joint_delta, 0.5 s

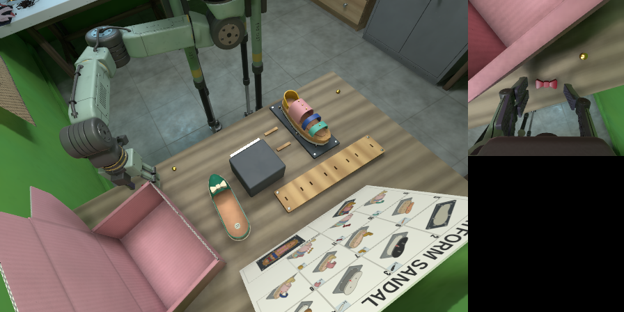R joints 89 97 -83 93 97 -97 8, 624 -364 845, 0 0 -100, -7 -100 0, 65. Torso joints 581. Base. Camera 945 -100 1441, -48 2 -88, 24 96 -11

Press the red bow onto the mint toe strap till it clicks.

R504485478509485521502500 T501 B500500500
